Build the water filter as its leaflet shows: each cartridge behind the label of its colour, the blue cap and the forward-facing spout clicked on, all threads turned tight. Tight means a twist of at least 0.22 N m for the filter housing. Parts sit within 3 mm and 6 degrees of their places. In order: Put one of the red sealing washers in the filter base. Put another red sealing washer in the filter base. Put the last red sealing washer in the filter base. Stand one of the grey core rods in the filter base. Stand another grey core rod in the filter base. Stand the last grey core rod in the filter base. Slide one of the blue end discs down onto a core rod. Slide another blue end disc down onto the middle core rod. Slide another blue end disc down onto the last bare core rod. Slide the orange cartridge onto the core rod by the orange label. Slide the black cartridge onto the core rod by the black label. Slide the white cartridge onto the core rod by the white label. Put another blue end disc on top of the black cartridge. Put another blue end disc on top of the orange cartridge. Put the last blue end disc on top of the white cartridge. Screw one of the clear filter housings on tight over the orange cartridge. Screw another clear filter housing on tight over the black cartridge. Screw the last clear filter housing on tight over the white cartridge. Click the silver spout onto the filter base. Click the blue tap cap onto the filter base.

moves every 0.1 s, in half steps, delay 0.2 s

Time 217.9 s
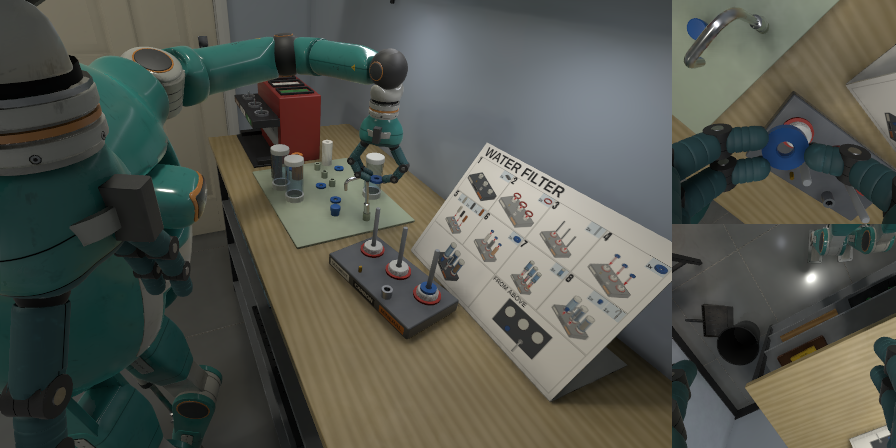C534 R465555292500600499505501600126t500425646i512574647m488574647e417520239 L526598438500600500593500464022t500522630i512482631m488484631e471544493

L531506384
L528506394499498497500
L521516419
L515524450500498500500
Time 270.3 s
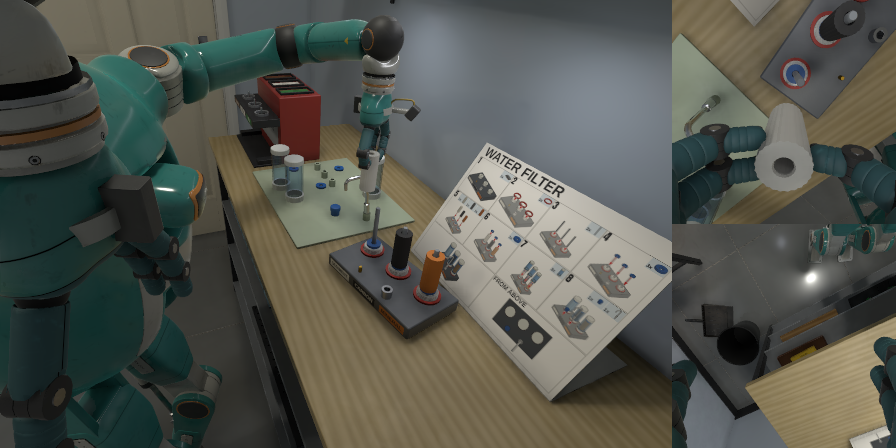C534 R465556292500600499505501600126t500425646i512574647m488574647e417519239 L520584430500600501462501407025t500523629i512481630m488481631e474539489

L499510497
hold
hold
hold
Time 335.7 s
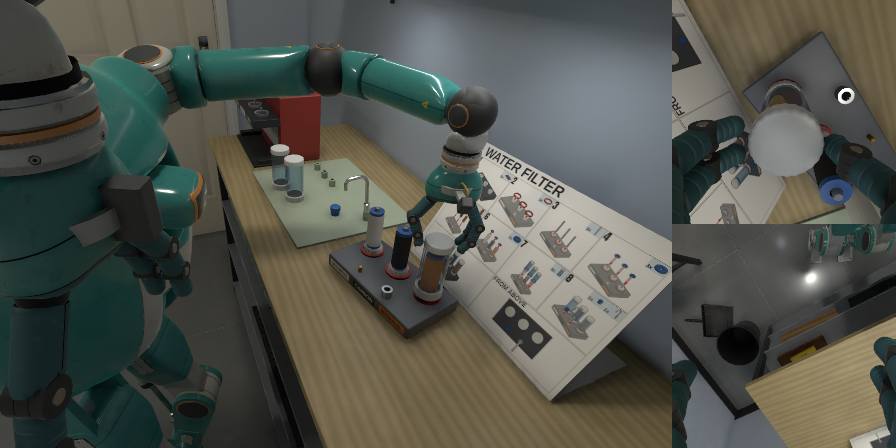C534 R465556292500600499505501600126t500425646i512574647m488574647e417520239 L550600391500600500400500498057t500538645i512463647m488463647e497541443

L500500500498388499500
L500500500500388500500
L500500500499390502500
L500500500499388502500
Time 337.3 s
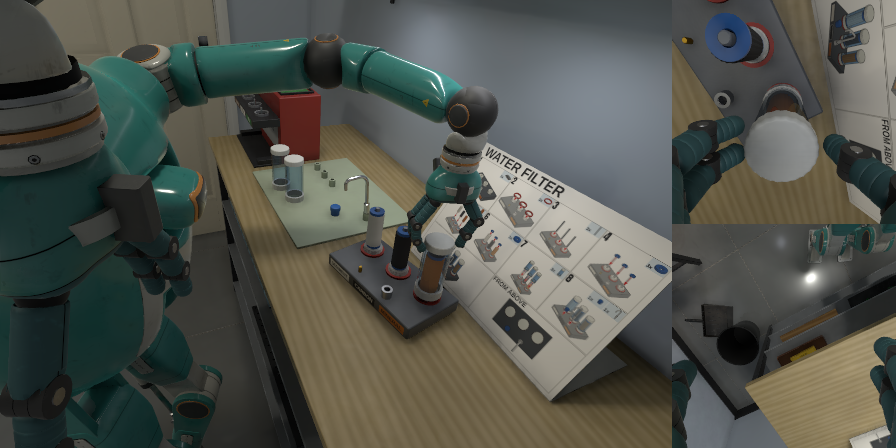C534 R465556292500600499505501600126t500425646i512574647m488574647e417520239 L550601391500600500598500518057t500538645i512463647m488463647e497537442

L500500500498388499500
L500500500498390499500
L500500500499390502500
L500500500499388502500t500496500i500504500m500504500
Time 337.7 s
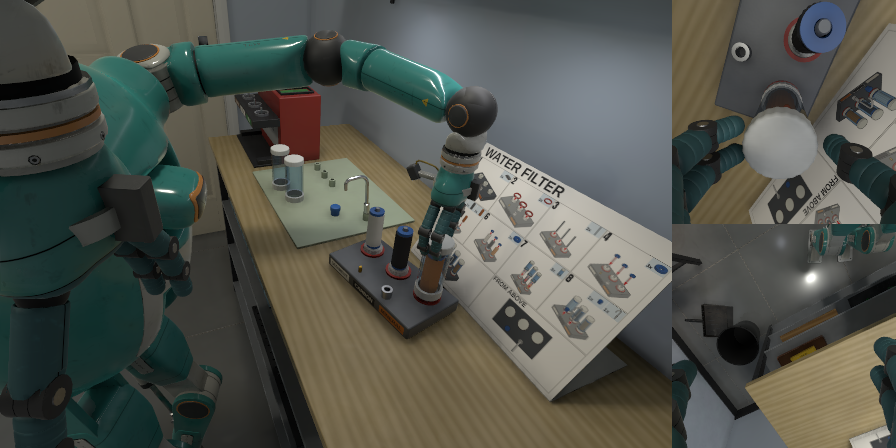C534 R465556292500600499505501600126t500425646i512574647m488574647e417520239 L550601391501600500554500584057t500538645i512463647m488463647e496536442

L500500500500386500500t500495500i500505500m500505500e497484496
L500498500500396500500t500495500i500505500m500505500
L500498500500434500500t500495500i500505500m500505500
Lt500495500i500500499m500505500
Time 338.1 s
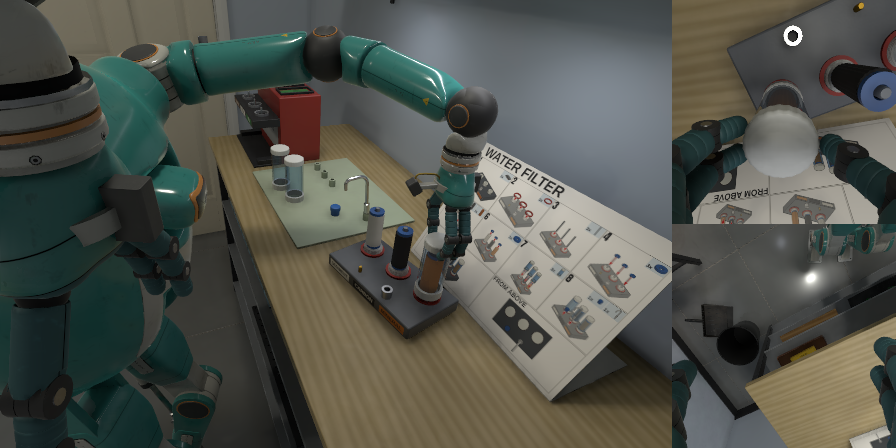C534 R465556292500600499505501600126t500425646i512574647m488574647e417520239 L550601391500600500474500597051t500535646i512466647m488467647e496534442

L502500501500496500500t500498500i500499500m500505500
Lt500492498i500507499m500506499
Lt500483495i500515497m500513497
Lt500475491i500520495m500519494
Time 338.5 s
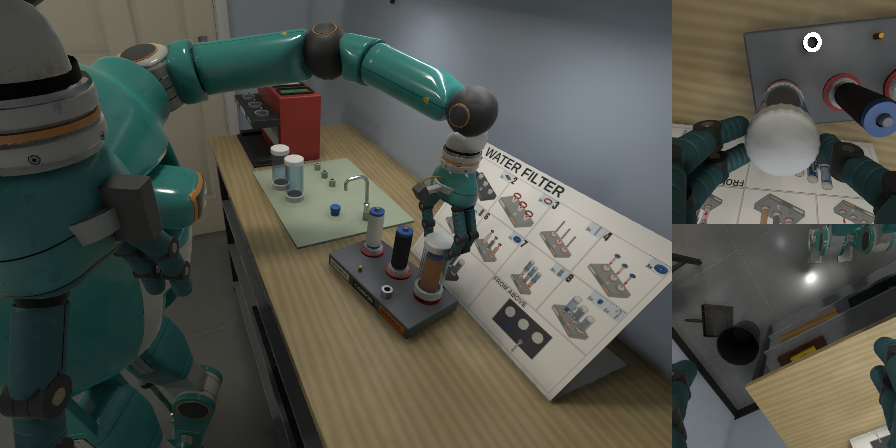C534 R465556292500600499505501600126t500425646i512574647m488574647e417520239 L550600391500600500456500590047t500532646i512467647m488469647e496533441

L500500500500508500500t500476492
L500500500500546500500t500476492i500520495m500519495
L500500500500588500500
L499500502500608500500
L499500502500612500500
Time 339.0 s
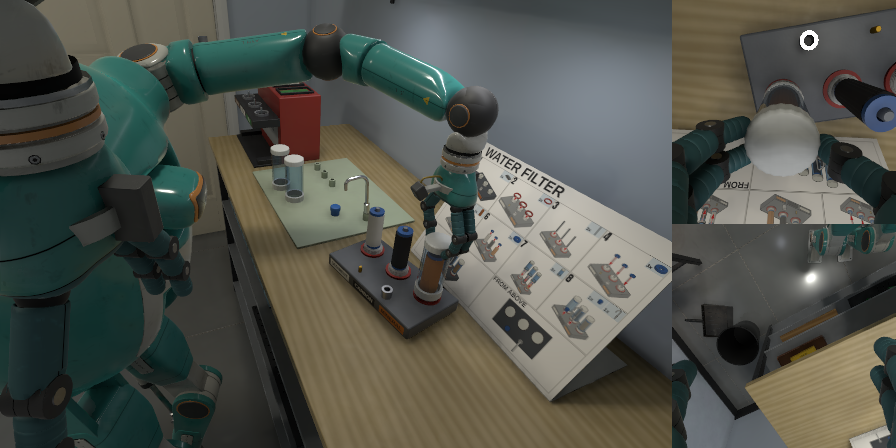C534 R465556292500600499505501600126t500425646i512574647m488574647e417520239 L550601391500600500469500595043t500530645i512469646m488471646e496533441

L499500502501612498500
L498500504503612499500
L498500504502612501500
L498500504502610501500
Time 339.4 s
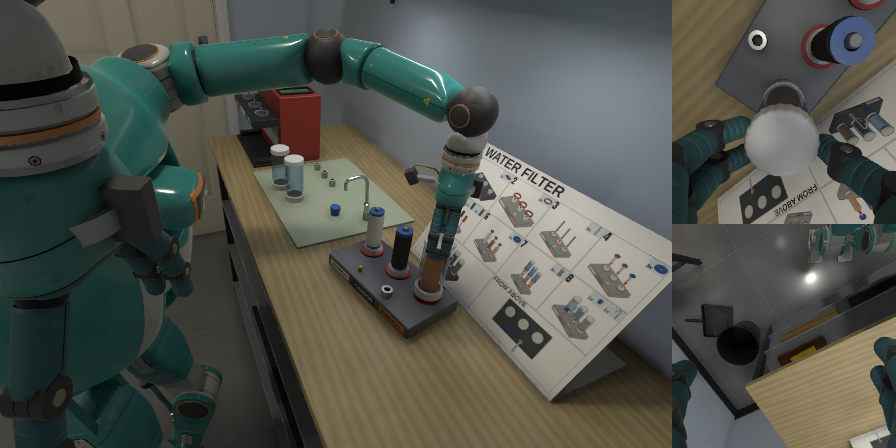C534 R465556291500600499505501600126t500425646i512574647m488574647e417520239 L550601390500600499547500588043t500530645i512469646m488471646e496535442

L497500505501612498500
L499500506501612498500
L499502506503612499500
L501502507503610499500
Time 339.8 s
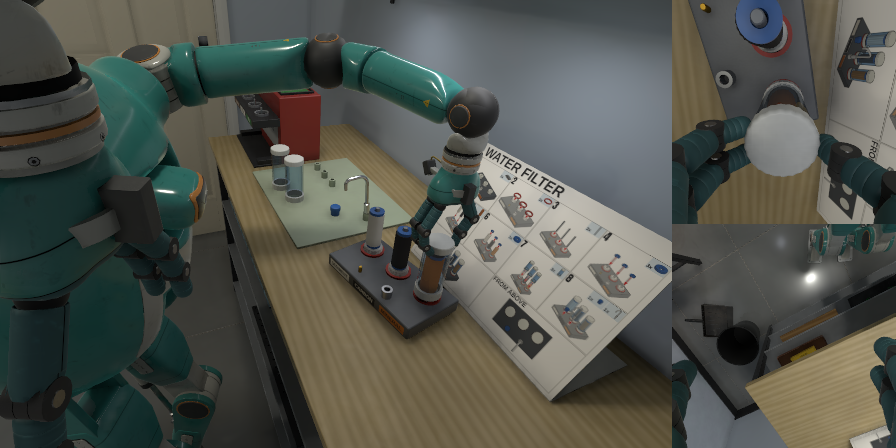C534 R465556291500600499505501600126t500425646i512574647m488574647e417520239 L550601390500600499597500525043t500530645i512469646m488471647e497537442

L500500509501612498500
L502500510501612498500
L503502508501612498500
L505502509501610498500
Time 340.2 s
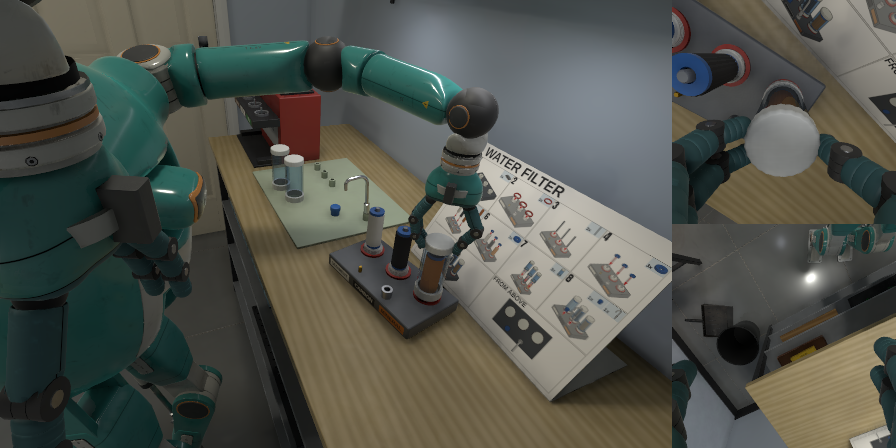C534 R465556291500600499505501600126t500425646i512574647m488574647e417520239 L550601390500600500584500446043t500530645i512469646m488471646e497539442

L505502509501612498500
L506502507501610498500
L506502507501612498500
L506502505501612498500
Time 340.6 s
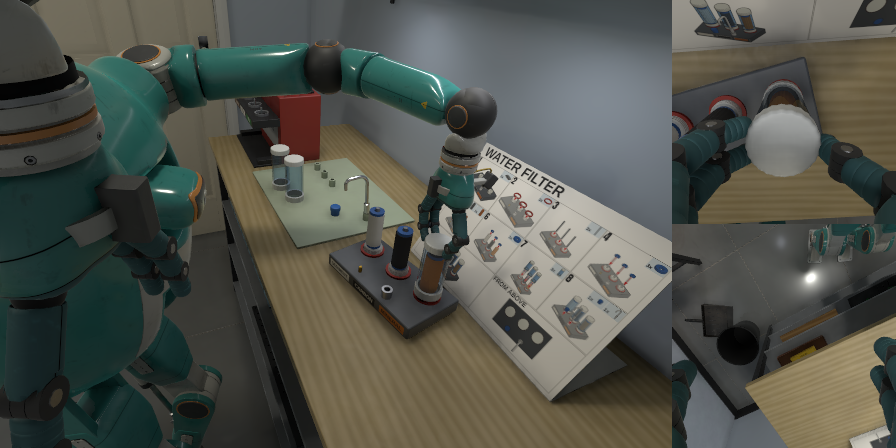C534 R465556291500600499505501600126t500425646i512574647m488574647e417520239 L549601390500600500517500402043t500531645i512470646m488471646e497540443

L506502505501612498500
L507502503500610500500
L505502503500612500500
L505500503500612500500
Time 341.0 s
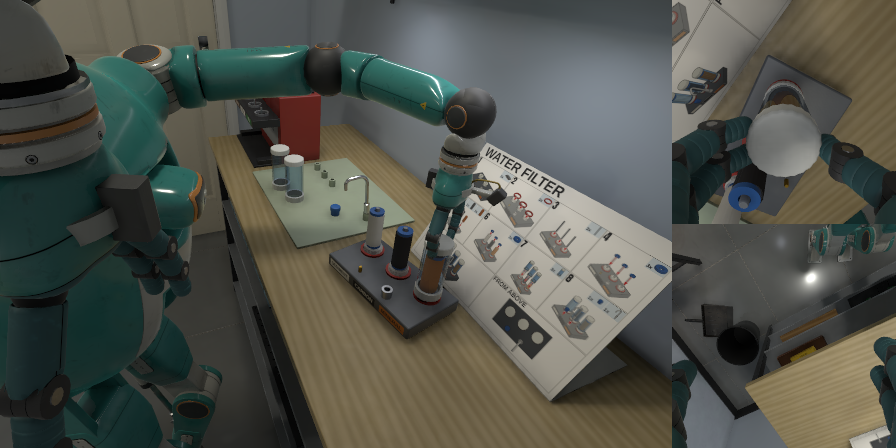C534 R465555292500600499505501600126t500425646i512574647m488574647e417520239 L549601390500600500439500421043t500531645i512470646m488472646e497541443

L504500502498612499500
L504502500499610497500
L504502500501612498500
L502500501500604500500t500481495i500513497m500513497
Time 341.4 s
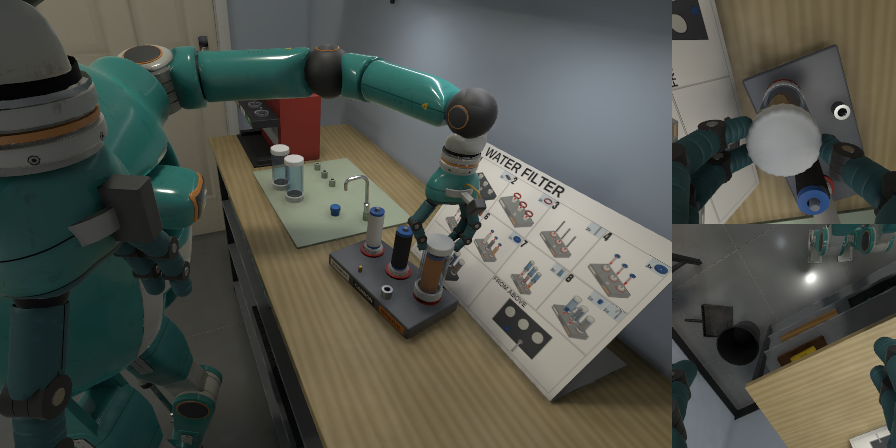C534 R465556292500600499505501600126t500425646i512574647m488574647e417520239 L550601391500600500400500491043t500531645i512470646m488472646e497542443

L502500501500564500500t500494499i500505499m500504499
L502500501500524500500t500501500i500499500m500499500
Lt500502500i500498500m500498500
Lt500503500i500497500m500497500
